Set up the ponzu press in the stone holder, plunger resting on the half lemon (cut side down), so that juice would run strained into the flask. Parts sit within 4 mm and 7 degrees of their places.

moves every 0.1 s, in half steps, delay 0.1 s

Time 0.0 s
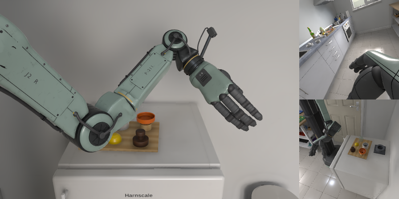C522 R566575422579561510502513401115t519487648i527625649m505626650r484626645e463577392

hold
Rm500498500
Ri497500500m500477498r500488501
Ri495500500m501448482r500451492
Ri494500499m502437455r502431465
Ri495500499m502456451r503443438
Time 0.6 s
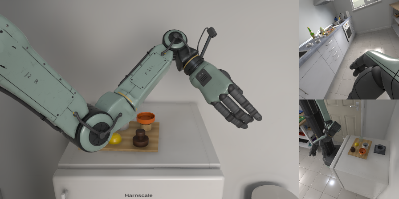C522 R566575422579561510502513401097t519487648i523624649m506582638r483588642e463577392

Rm502483467r504475447
Rm501496487
Rm500499493r500500492
Ri500501500m500500494
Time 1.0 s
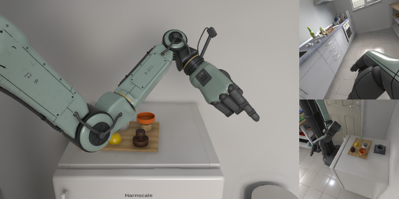C522 R566575422579561510502513401080t520487647i520620650m508553595r487548581e463577392

R493500503t500503501i500498500m500500496
R480500506t500507501i500494500
R460500514498494502500t500510501i500491500
R438502524496486501500t500510500i500491499
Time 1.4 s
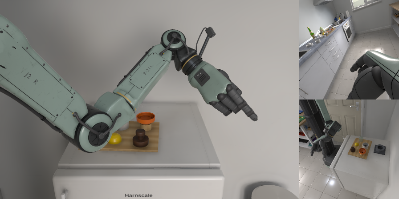C522 R563575423578561510503513401072t520493649i520615650m508553590r487548580e461578392

R427506526493478503500t500510500i500491500
R430508524489472504500t500510500i500491500
R436508522489468504500t500511500i500490500
R441508520489468504500t500511500i500489500
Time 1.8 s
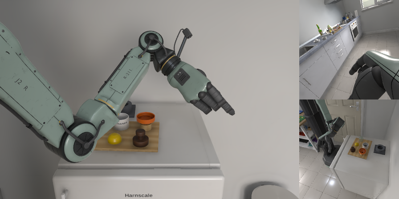C522 R548576429574564520521507402053t520506649i520602650m508553590r487548580e450584387

R443508519489468506500t500511500i500489500
R445508519489468506500t500510500i500495500
R445508519489468504500t500499500i500499500
R445508519489468504500t500509499i501488498m500500498r500501498
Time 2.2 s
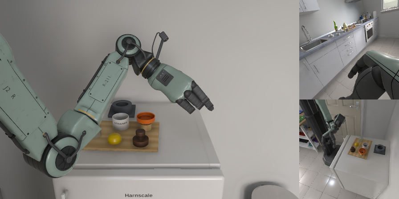C522 R535578433565569532544500410034t520519649i520592650m508553590r487548580e441589380

R445508521489466506500t500501500i500498500m500499500r500501500
R445508521489466506500t500504500m500500501r500500501
R445508519489468506500
R445508521489468504500
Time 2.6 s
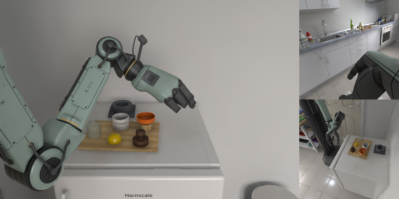C522 R522580438553574540565494424030t520522649i520589650m508552590r487549580e434592373

R445508521491466504500
R445510521489466506500
R447510522489468506500
R447510522489468506500
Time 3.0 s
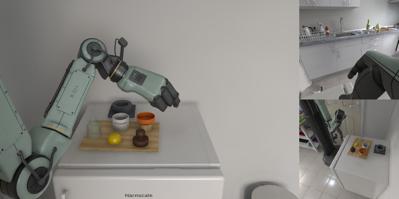C522 R509582442540580545582491443030t520522649i520590650m508552590r487548580e430593368

R445510521489468506500
R447508522491468506500
R446508524491466506500
R446510524489466506500
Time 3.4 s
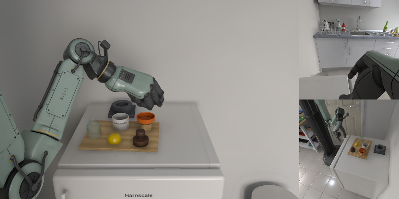C522 R498584447528584546592490463030t520522649i520590650m508552590r487548580e428594365

R444508523489466504500
R444508523489468506500
R446510524489468506500
R446510524491466506500
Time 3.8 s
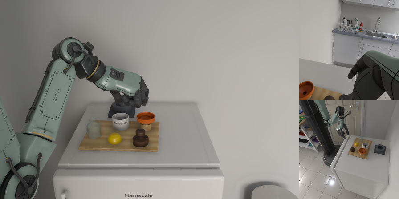C522 R483586452511590543599492491030t520522649i520590650m508552590r487548580e426594363

R444510523491466506500
R446508524489468506500
R441510527489468506500
R433512529489468506500
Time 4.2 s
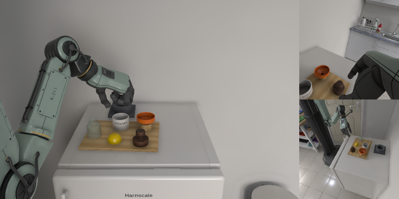C522 R470589457498593536599496516030t520522649i520590650m508552590r487548580e426594364

R428512530491472504500
R431512529495480503500
R444510523497490504500
R462506515
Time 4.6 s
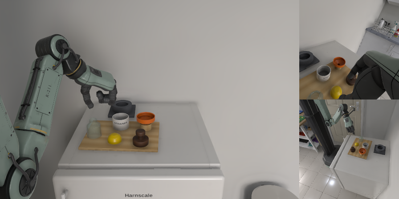C522 R455592462490595530594499534030t520522649i520590650m508552590r487548580e424594366

R482502507
hold
R500500500
hold
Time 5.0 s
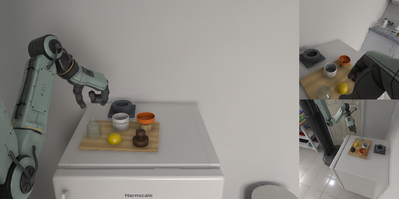C522 R451592464489595529594500534030t520522649i520590650m508552590r487548580e424594367

hold
R500506502
R498514508
R494532519
R492550531
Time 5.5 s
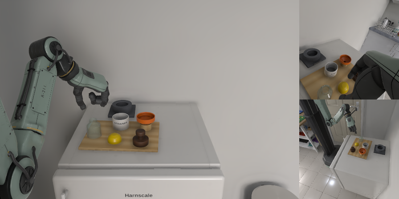C522 R450596466489595529594500534030t520522649i520590650m508552590r487548580e423594366

R491558535
R491558535
R492546527
R495528515
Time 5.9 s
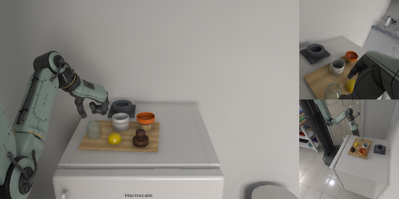C522 R448608473489595529594500534030t520522649i520590650m508552590r487548580e423594366

R496514507
hold
hold
R500500502
R498510510
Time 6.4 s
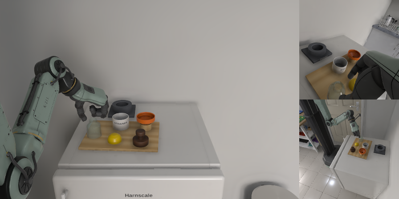C522 R448610474489595529594500534030t520522649i520590650m508552590r487548580e423594366

R495520515500502500500t500501500i500498500
R494526521
R494526521t500506499i500494499m500500498r500500498
R495518515t500503500i500498500m500500499r500500499
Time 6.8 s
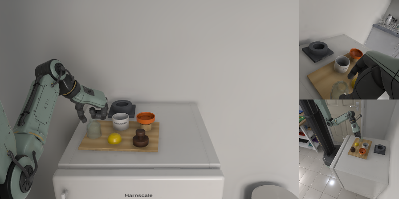C522 R447614478489595529594500533028t520523649i520588650m508552590r487548580e423594368

Rt500505500i500496500m500500501
R500500502t500506500i500494500m500500501r500500501
Rt500509500i501490500
Rt500501500i500499500
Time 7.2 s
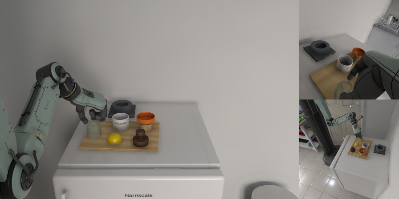C522 R446616479489595529594500533017t520530648i520582650m508552589r487548579e423594368

Rt500503499i500497499m500500498r500500498
Rt501507498i501494498m500500496r500500496
Rt501510498i501490498
Rm500500496r500500496
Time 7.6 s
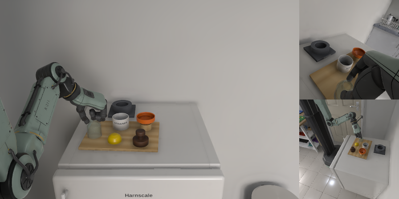C522 R446616479489595529594500533013t520533648i521579649m508552587r487548577e423594368

R500488500m500500496r500500497
R502474502m500500496r500500497
R508456520m500500496r500501497
R515442538m500500496r500501497
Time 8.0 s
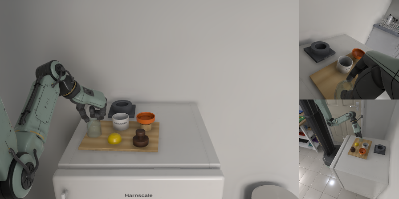C522 R446612480489595529594500533013t520534648i521578650m508552582r487549573e423593372

R522442560
R527448577m500501497r500501497
R531456586
R533466588500502498500
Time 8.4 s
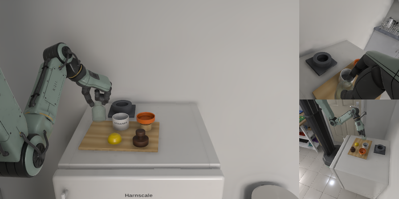C522 R451600494489595529594500533013t520534648i520578650m508553577r487550569e425587390

R534474591m500501499r499502499
R534480593
R535488595
R535496595
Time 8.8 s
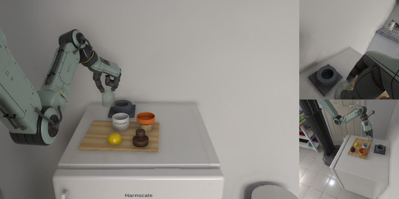C522 R458595515490595529595500533013t520534648i520578650m508554576r486552567e429576409

R533508588
R530518582502502500500
R525530566
R518540549
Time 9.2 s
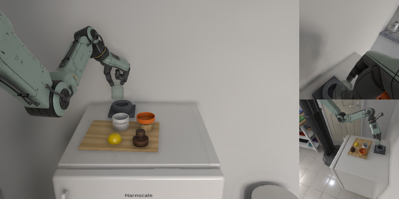C522 R465597532490595528595501532014t520534648i520578650m508554576r486552567e432567420

R509540526
R502530509
R500518500
hold
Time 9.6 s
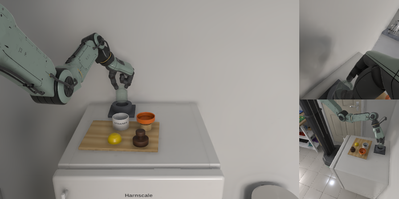C522 R467605539490595529595500532013t520534648i520578650m508554576r486552567e433563424

hold
hold
R498502500
R498504500
